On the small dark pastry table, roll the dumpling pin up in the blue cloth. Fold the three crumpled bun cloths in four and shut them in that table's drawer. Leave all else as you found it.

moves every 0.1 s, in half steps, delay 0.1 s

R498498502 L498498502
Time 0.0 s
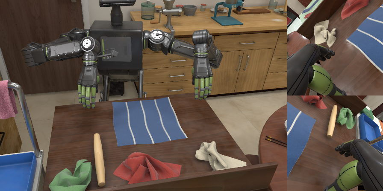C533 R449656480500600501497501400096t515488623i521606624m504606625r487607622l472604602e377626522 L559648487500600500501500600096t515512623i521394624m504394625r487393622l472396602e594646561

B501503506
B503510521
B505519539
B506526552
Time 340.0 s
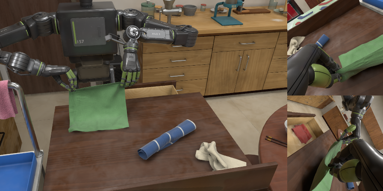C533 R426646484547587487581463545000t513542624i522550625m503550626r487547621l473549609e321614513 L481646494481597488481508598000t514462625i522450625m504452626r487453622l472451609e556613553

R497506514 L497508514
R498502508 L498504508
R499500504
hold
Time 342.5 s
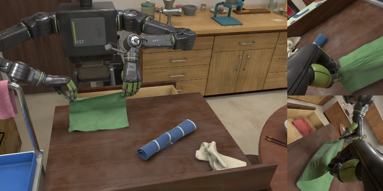C533 R427653473542590489584465541000t513542624i522550625m503550626r487547621l473549609e327616508 L483653483483598492483505598000t514462625i522450625m504452626r487453622l472451609e554616549

R504518480501502504500 L504518478
R504518480501502504500 L502518478502502498500e496502491
R504518480501502504500 L502518478e492500488
R504516480502502502500 L504518478502500498500
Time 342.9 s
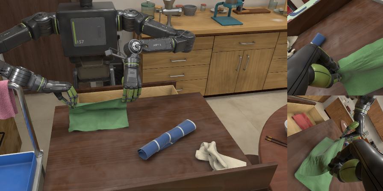C533 R428657468539591489586467539000t513542624i522550625m503550626r487547621l473549609e330617505 L483657478483598495484502599000t514462625i522450625m504452626r487453622l472451609e552617547

R504516480502502502500 L504520480502500500500
R504516480501504504500 L504518480502500500500
R504518482501504504500 L504516480
R504518482501502504500 L502518480502500500500
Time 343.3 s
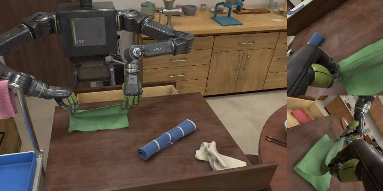C533 R429662464537592490588469537000t513542624i522550625m503550626r487547621l473549609e334619503 L484661473483599497484500599000t514462625i522450625m504452626r487453622l472451609e551618545

R502518480501502504500 L502520480
R504518480501502504500e518502489 L502518480
R504518482502502502500e518502489 L504518480500500500500
R504518482502504502500e518502489 L504520480502500500500
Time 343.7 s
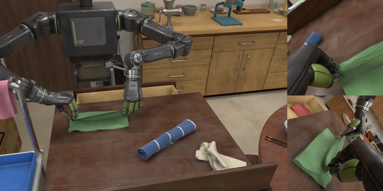C533 R430666459534594491589471535000t513542624i522550625m503550626r487547621l473549609e337620501 L485666469483599498484499599000t514462625i522450625m504452626r487453622l472451609e549620543

R504518482501504504500 L504520482
R503516484501502504500 L501518484
R503514486502502502500 L503516486500500500500
R500512490502502502500 L502512490
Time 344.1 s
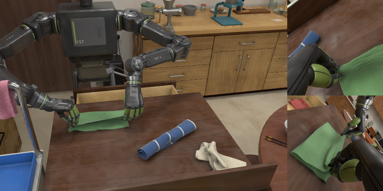C533 R430670455531595492590473533000t513542624i522550625m503550626r487547621l473549609e341620499 L485670464483598500484498599000t514462625i522450625m504452626r487453622l472451609e547622541

R501508494 L501508494
R500504498 L500504498500500500500
L500500500
hold
